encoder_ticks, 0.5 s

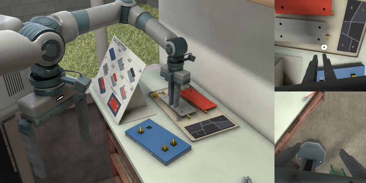R joints 119 30 -102 112 -66 84 -102, 512 -102 352, 0 0 -100, 0 -100 0, 128. L joints 70 87 -86 109 86 -76 96, 433 564 91, -1 -4 -100, 96 -27 0, 16. Torso joints 738. Camera 969 -434 809, -51 70 -50, 82 56 -5
3402,2392,889,3328,1300,3002,892,128,2848,3043,1073,3288,3031,1188,3140,16,738

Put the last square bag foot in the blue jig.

3402,2392,889,3327,1300,3003,891,128,2857,3218,1002,3279,3086,1252,2950,16,737
